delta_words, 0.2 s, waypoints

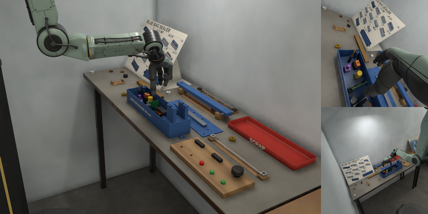R 1 562 1362, 1 100 2, 35 -3 94, 91, tips 20 2 149, 30 113 150, 8 111 150, -13 49 80. Base. Camera 671, 1 43 90, 100 -2 0

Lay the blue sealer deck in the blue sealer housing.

R right 23 down 1 near 11 cw 7 close 16t500511500i500494500m500489500r500500500 B500500500
